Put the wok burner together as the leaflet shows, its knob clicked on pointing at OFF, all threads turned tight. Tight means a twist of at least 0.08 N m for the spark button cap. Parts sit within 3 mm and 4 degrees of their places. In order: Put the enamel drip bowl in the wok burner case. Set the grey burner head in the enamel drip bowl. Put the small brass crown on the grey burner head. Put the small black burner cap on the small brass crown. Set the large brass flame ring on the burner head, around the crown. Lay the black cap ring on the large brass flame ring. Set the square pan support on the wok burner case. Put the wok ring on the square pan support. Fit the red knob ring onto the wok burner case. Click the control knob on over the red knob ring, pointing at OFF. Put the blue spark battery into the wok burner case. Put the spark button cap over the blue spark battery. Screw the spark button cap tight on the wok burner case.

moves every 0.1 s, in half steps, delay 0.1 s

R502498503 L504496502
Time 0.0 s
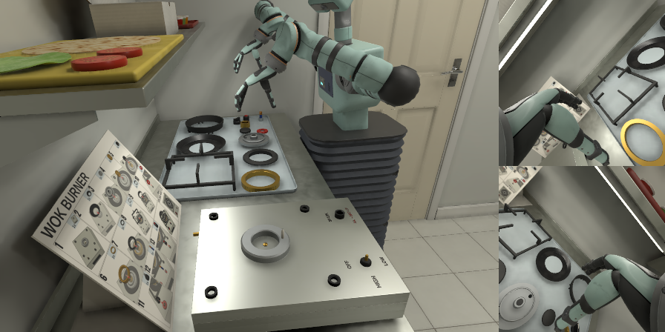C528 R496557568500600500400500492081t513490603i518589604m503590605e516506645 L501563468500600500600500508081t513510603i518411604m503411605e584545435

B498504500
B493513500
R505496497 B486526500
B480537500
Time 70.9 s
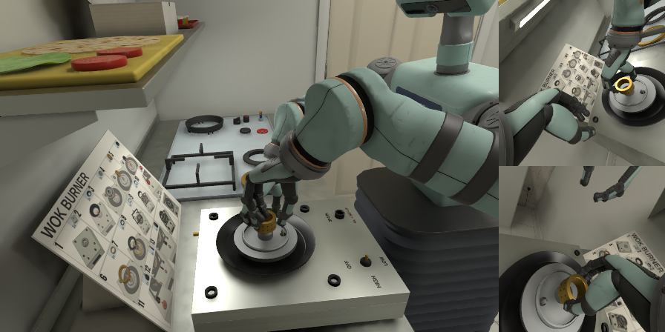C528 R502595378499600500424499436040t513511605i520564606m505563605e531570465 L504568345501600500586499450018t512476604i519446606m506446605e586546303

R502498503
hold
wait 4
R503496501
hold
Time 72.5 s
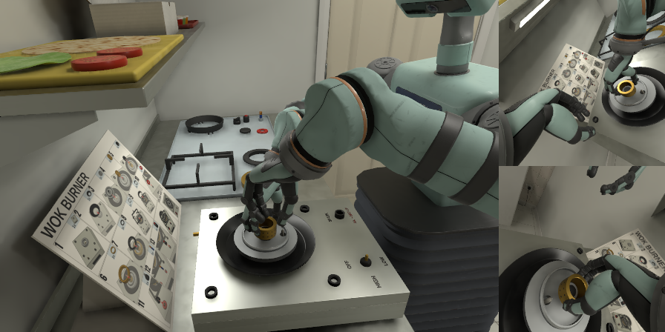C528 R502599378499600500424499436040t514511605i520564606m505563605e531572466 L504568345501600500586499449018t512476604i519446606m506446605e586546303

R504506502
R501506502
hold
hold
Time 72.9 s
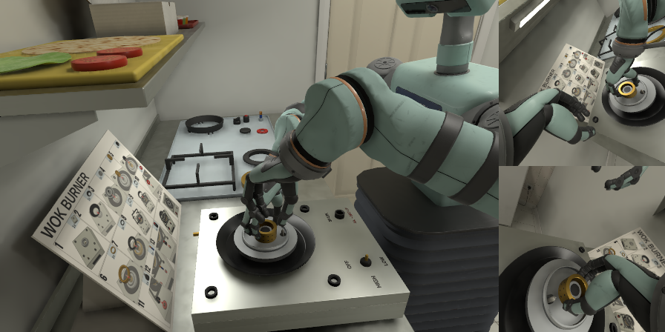C528 R502601378499600500424499436040t514511605i520564606m505563605e531573466 L504568345501600500586499449018t512476604i519446606m506446605e586546303

Rt499515498
hold
hold
hold
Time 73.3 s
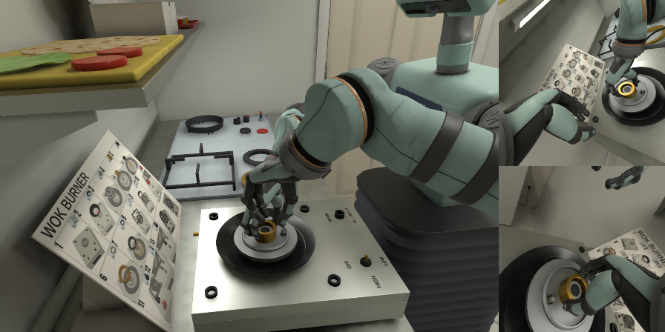C528 R502601378499600500424499436040t513511605i520564606m505563605e532573465 L504568345501600500586499450018t512476604i519446606m506446605e586546303

hold
R504498502t500508499i500496499m500496499
Rt500501500i500499500m500499500
R502496503t500499500i500501500m500501500
Rt500499500i500502500m500502500
Rt500498500i500502500m500502500
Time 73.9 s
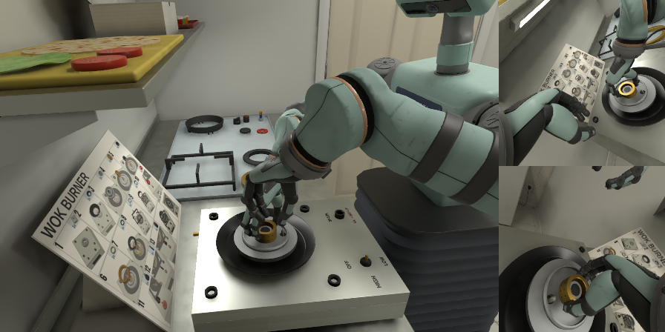C528 R502601378499600500424499436044t512509605i520565606m505565605e531573466 L504568345501600500586499450018t512476604i519446606m506446605e586546303

Rt500498500i500503500m500503500
Rt500493500i500509500m500508500
Rt500490500i500513500m500512500
Rt500493500i500510500
hold
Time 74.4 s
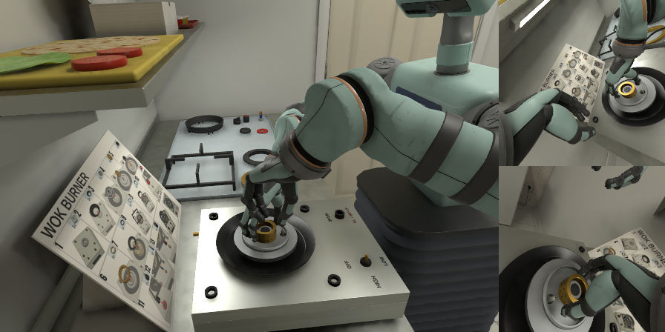C528 R502601378499600500424499436062t512501605i521576606m505575605e531573466 L504568345501600500586499449018t512476604i519446606m506446605e586546303

hold
hold
Rt500501500
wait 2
R504494502
R504488502
R501482502
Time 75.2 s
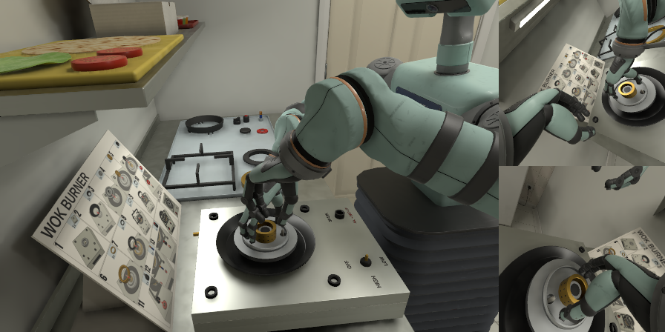C528 R502600378499600500424499436066t512500605i521579606m505578605e531573466 L504568345501600500586499449018t512476604i519446606m506446605e586546303

R501472506
R502456515
R501454541500502500500
R497470578500506500500
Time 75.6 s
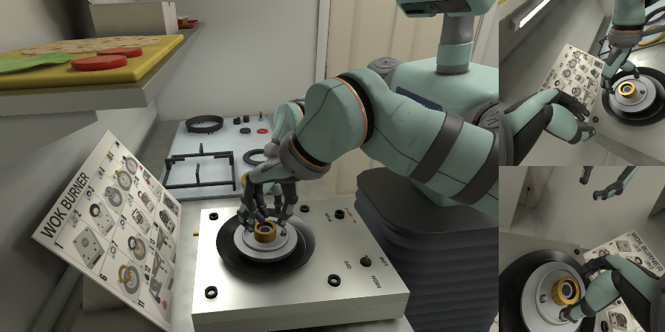C528 R502593382498600500423499436066t512500605i521579606m505578605e529570469 L504568345501600500586499449018t512476604i519446606m506446605e586546303

R494488610500508500500
R494502629500508500500
R494510637500510500500
R494514637501510497500
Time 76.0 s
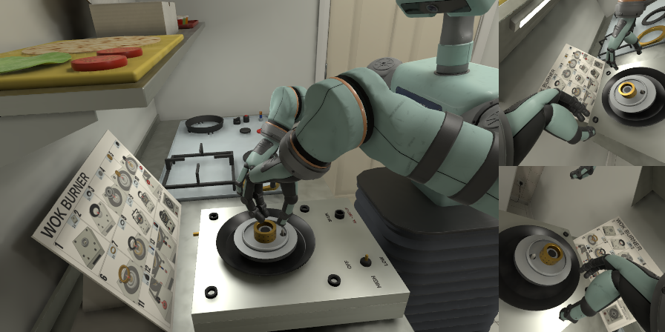C528 R500593408498600499419498441066t512500605i521579606m505578605e527575493 L504568345501600500586499449018t512476604i519446606m506446605e586546303

R493514636501510497500
R493514636502510499500
R494514637502510499500
R493514638502510499500e554512612
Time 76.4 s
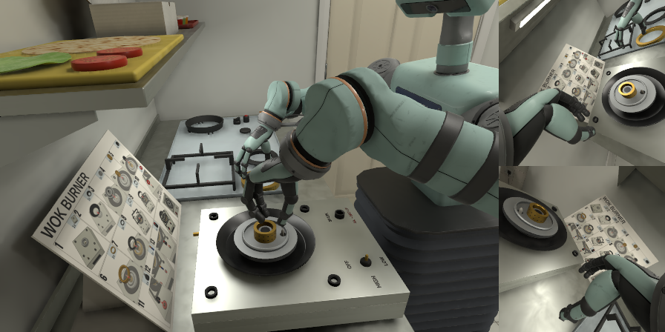C528 R498596438498600499415498447066t512500605i521579606m505578605e534578520 L504568345501600500586499449018t512476604i519446606m506446605e586546303

R493514638502510499500e561510605
R494514637501510497500e570502600
R493514636501510497500e578496594
R492514637502510499500e581490585
